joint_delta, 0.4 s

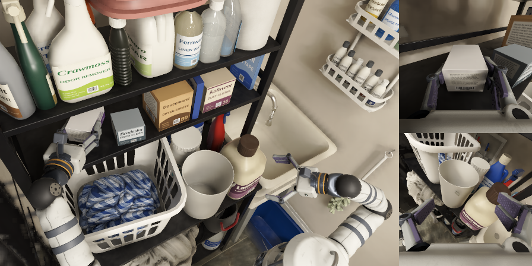R joints 157 84 104 135 113 75 13, 315 -213 1139, 73 46 -51, 65 -71 27, 120. L joints 144 34 87 32 -42 -60 142, 640 261 1291, 78 -60 -19, -61 -79 0, 68. Torso joints 403. Camera 50 352 1989, 48 -41 -78, -53 -84 12

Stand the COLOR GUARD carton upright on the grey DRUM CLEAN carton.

R429433530516473303535495 L591668489758413500638491
